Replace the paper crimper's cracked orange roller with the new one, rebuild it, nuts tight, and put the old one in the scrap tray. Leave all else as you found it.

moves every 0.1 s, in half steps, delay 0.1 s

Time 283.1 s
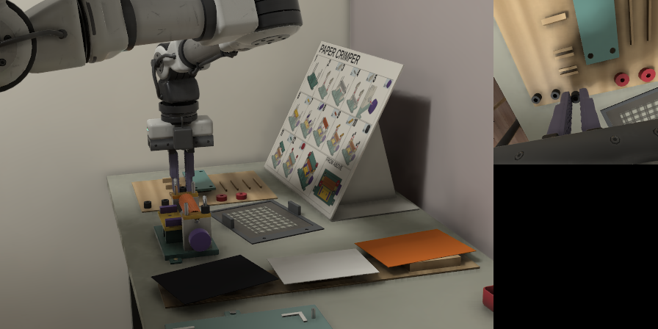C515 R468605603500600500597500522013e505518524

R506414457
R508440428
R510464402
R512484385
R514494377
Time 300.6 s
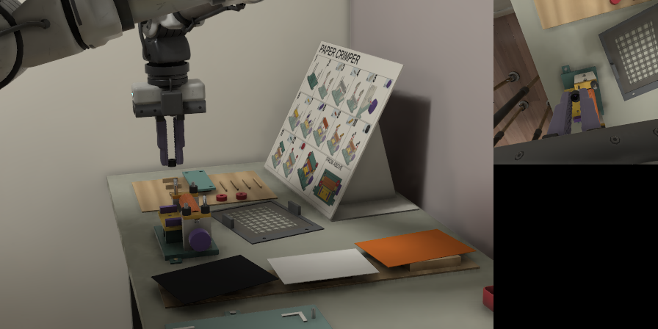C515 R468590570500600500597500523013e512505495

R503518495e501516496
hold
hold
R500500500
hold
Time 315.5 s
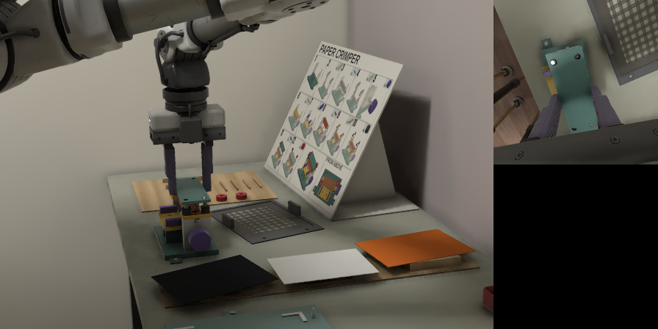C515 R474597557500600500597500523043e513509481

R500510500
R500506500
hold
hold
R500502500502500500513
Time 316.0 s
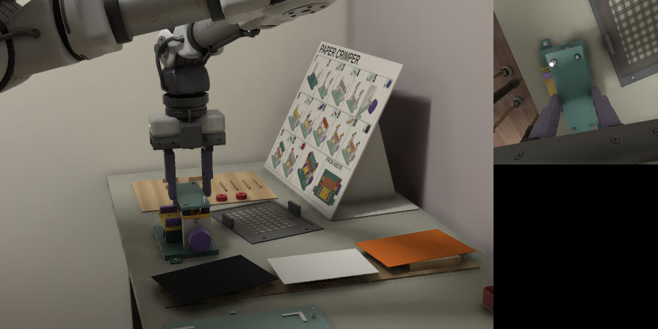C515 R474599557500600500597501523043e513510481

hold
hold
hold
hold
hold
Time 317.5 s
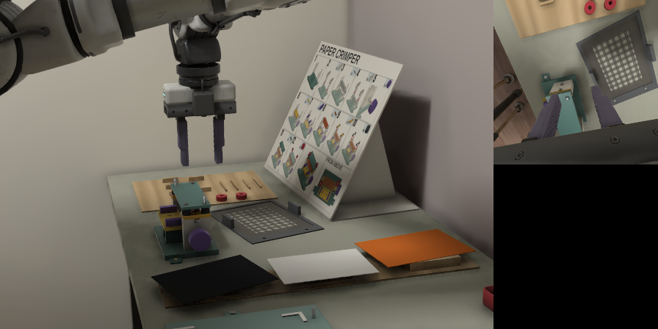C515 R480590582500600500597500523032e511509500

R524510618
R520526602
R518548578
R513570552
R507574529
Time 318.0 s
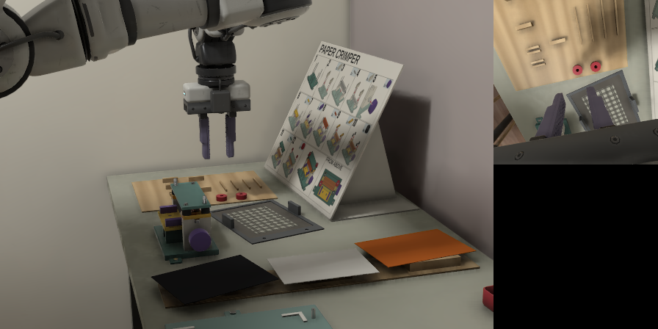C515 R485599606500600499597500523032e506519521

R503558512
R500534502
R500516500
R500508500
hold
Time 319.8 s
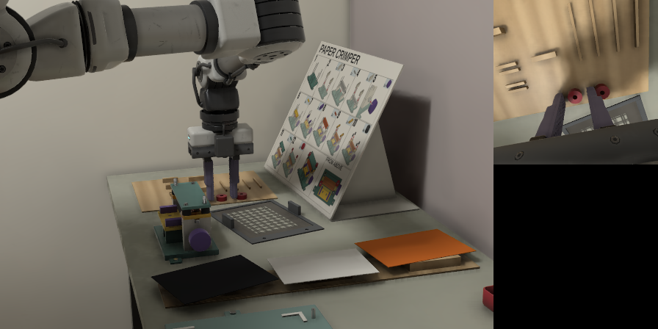C515 R485616607500600500597500523032e505528524

hold
hold
hold
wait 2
R500484500
R500462500
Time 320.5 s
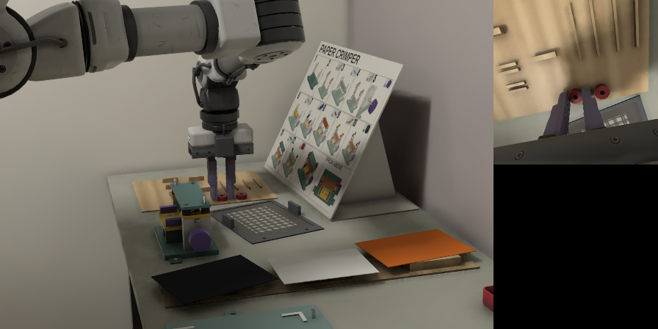C515 R485615607500600500597500523019e505527524

R500430498500498500500
R500406494500492500500
R498400478500470500500
R498414459500444500500
R495440441500418500500
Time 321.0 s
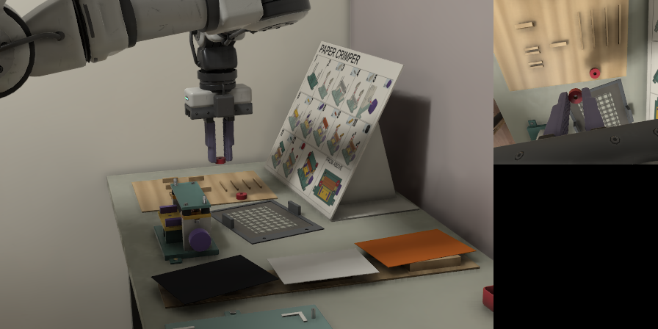C515 R485593603500600501590499543019e507515517

R496462429500400500500
R497482422500392500500
R495494423500390500500
R495502423500388500500
R495502423500388500500
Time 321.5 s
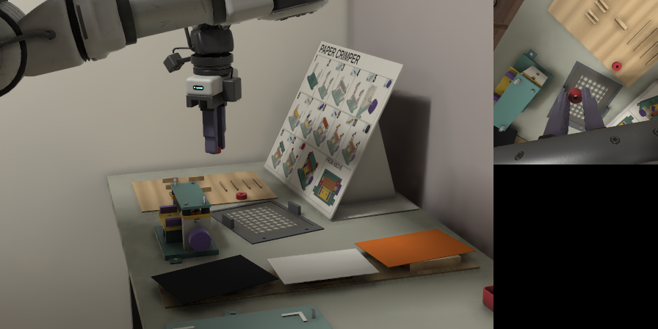C515 R483588584500600501518499598019e512513499

R496500420500390500500
R496500420500390498500
R497500422500390498500
R495500423498390499500
R495500423498390500500
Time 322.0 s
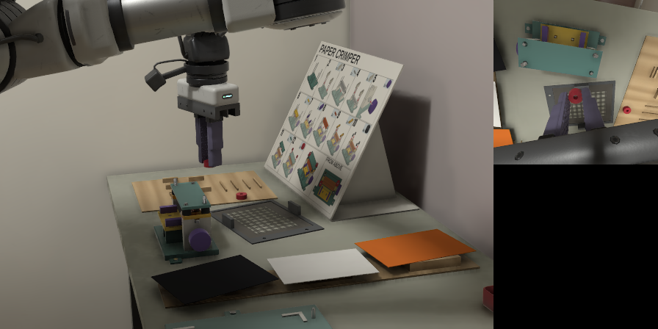C515 R482588563500600500428500569019e514514480

R495502423500390500500
R496504429500396500500
R496508437500408500500
R497518457500438500500
R498524478500468500500
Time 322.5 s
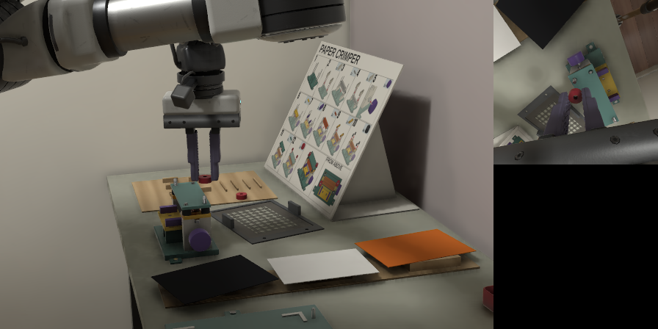C515 R481590546500600500400500493019e511516462

R498518492500488500500
R500508498
hold
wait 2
R500502502498500499500
R500506502
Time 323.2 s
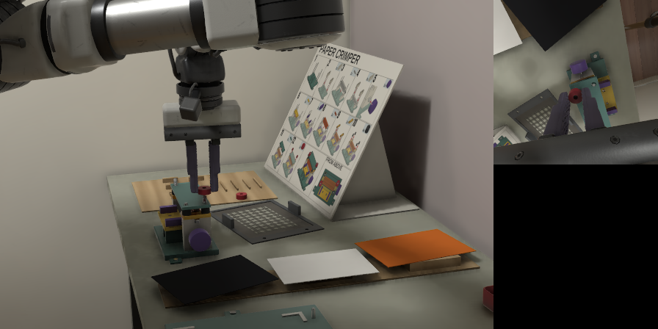C515 R481592545500600500401500488019e511517462

R500508500
R500508500
R500508500
R500510500
R500510500
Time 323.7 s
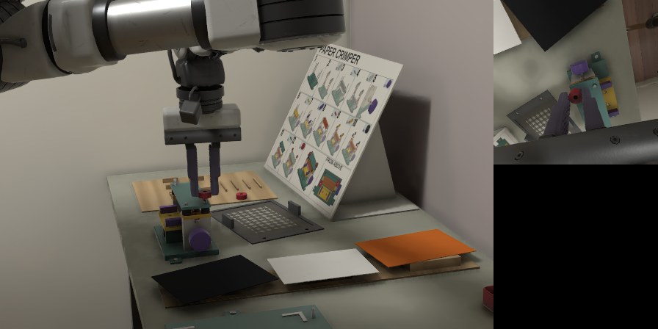C515 R481594545500600499401500488019e512518463

R500506500
hold
hold
R502502500500548500500
R502502500500598500500
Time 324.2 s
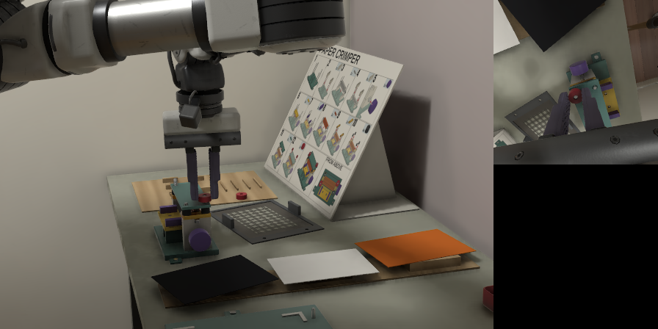C515 R481595545500600499400500490018e512518463

R500502500500622500500
R500502500500624500500e501510496
R500502500500624500500
R500502500500624500500
R500502500500624500500
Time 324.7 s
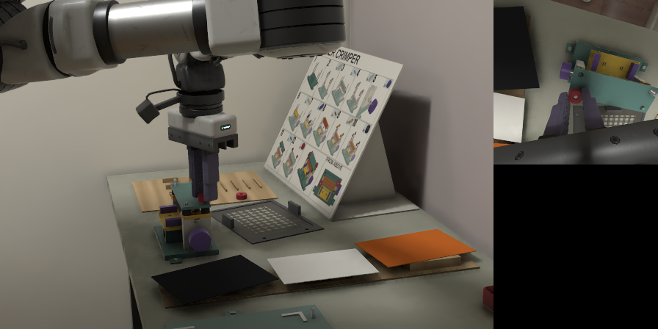C515 R481595545500600499444501583018e512519463

R500502500500624500500
R500502500500624500500e501512496
R500502500500624502500
R500502500500624502500
R500502502500624500500
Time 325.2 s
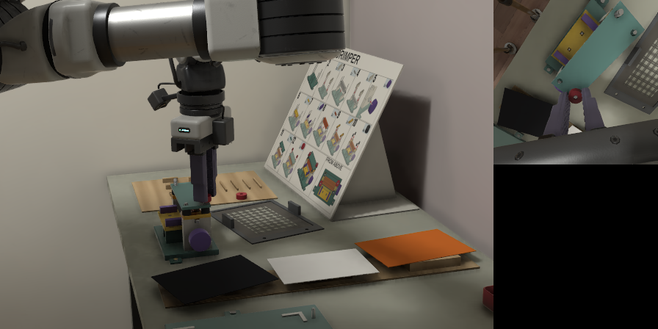C515 R481596545500600500558500581018e512521462

R500502502500624500500
R500502502500624500500e501512498
R500500502500624500500
R500500502500624500500
R500500502500624500500
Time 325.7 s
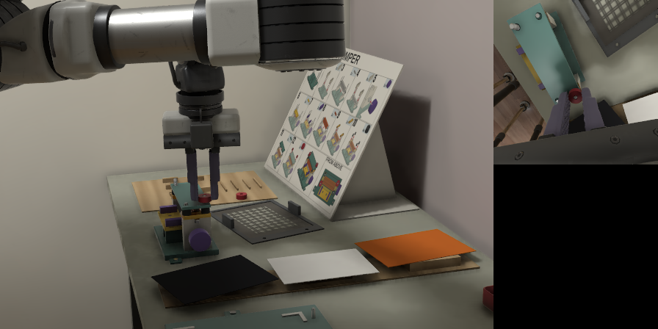C515 R481596545500600500599500484018e512523462

R500500502500624500500
R502500501500624500500
R502500501500624500500e501514496
R502500501500624500500
R502500501500624500500
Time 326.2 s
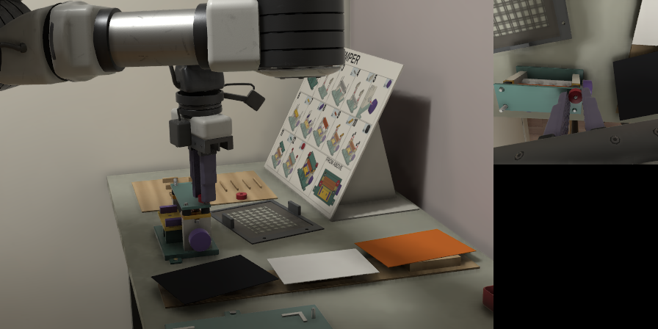C515 R480596545500600500530500405018e512525461

R502500501500624500500
R502500501500624500510
R502500500500624500509e500518498
R502500500500616500500
R502500500500574500500
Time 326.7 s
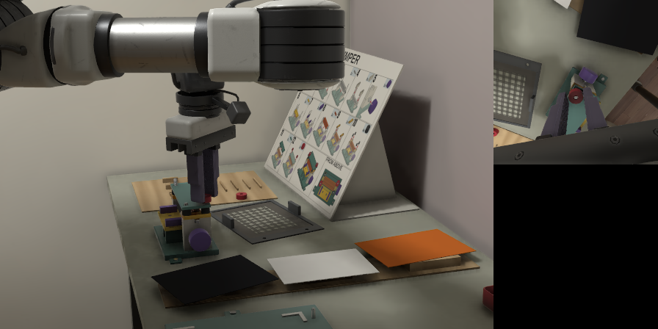C515 R481596545500600500436500423028e512527461

R500500500500528500500
hold
R500500500
hold
hold
R500500500500450500500
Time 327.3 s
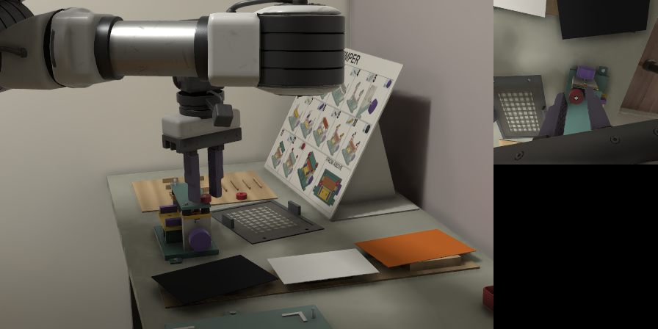C515 R481596545500600500421500439027e512528461

R500500500500402500500
R500500500500378500500
R500500500500376500500
R500500500500374500500
R500500500502374500500
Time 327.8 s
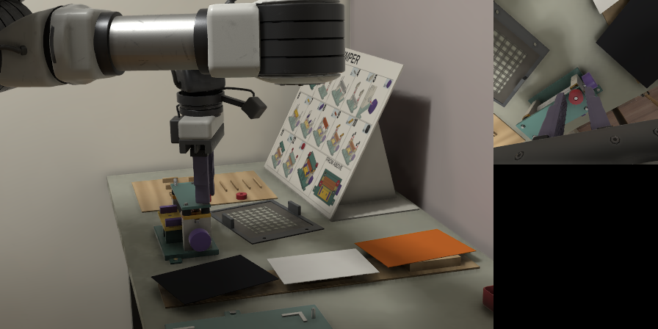C515 R481596545500600500498500400027e512526461

R500500500502374500500
R500500500500374500500
R498500500500376500500e500496502
R500500500500376500500
R500500500502374500500
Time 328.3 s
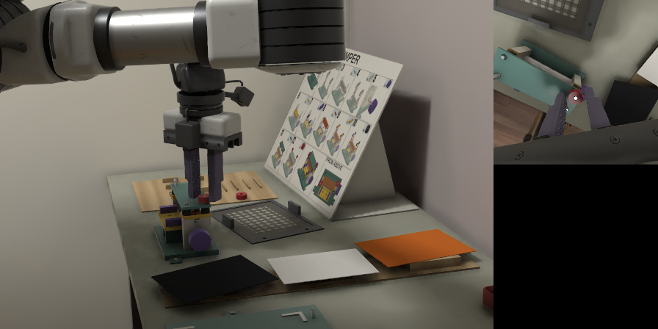C515 R481596545500600500594500465027e512523461

R500500500502374500500
R500500500500376500500
R500500500500376498500
R500500500502374500500e498498500
R500500500502374500500
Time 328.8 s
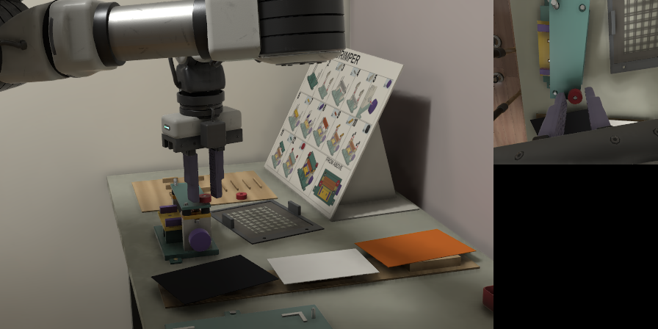C515 R481596545500600500572500569027e512521462

R500500500500376500500
R500500500500376500500
R500500500500374500500
R500500500500374500500
R500500500500374498500
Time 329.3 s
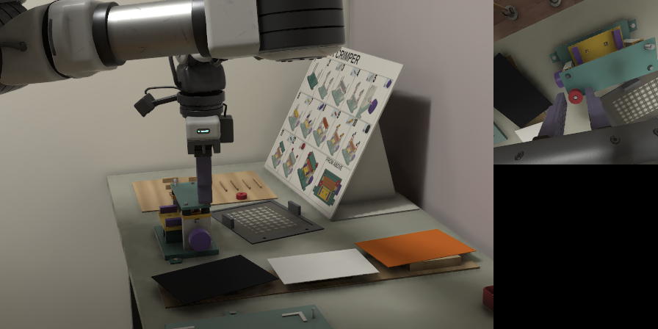C515 R481596545500600500469500595027e512519462

R500500500501376498500
R500500500502376500500
R500500500500374500482
R500500500500374500500
R500500500500384500500
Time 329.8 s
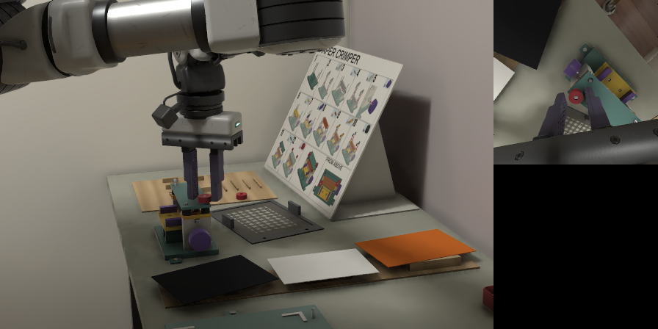C515 R481596545500600500401500513027e512518462

R500500500500426500500
R500500500500470498500
hold
hold
R500500500500500500500
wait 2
